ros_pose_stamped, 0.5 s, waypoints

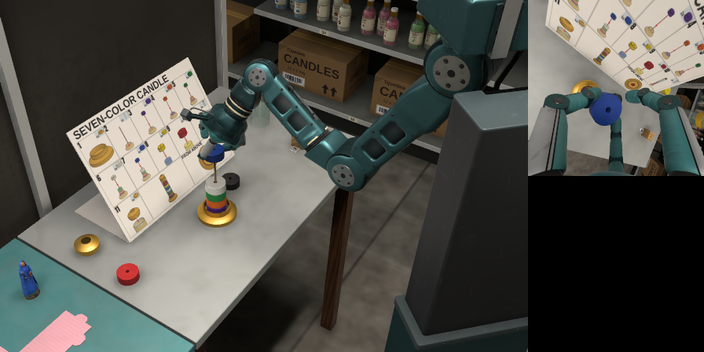R 440 374 215, 50 26 -83, 73 -64 24, 47, tips 0 -33 152, 22 13 150, -32 18 152. Base. Camera -740 526 1114, 74 -18 -64, -22 -98 1
pose: {position: {x: 0.4401, y: 0.3742, z: 0.2148}, orientation: {x: -0.856, y: -0.425, z: -0.294, w: 0.006}}
gripper: {position: 0.0467}
thumb: {thumb_x: 0.0000, thumb_y: -0.0331, thumb_z: 0.1525}
index: {index_x: 0.0218, index_y: 0.0126, index_z: 0.1498}
middle: {middle_x: -0.0317, middle_y: 0.0183, middle_z: 0.1524}
base: {forward: 0.0000, left: 0.0000, turn_left: 0.000}

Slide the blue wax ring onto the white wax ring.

pose: {position: {x: 0.4401, y: 0.3742, z: 0.1648}, orientation: {x: -0.856, y: -0.425, z: -0.294, w: 0.006}}
gripper: {position: 0.0373}
thumb: {thumb_x: 0.0000, thumb_y: -0.0309, thumb_z: 0.1515}
index: {index_x: 0.0286, index_y: 0.0167, index_z: 0.1516}
middle: {middle_x: -0.0278, middle_y: 0.0173, middle_z: 0.1514}
base: {forward: 0.0013, left: 0.0000, turn_left: 0.000}
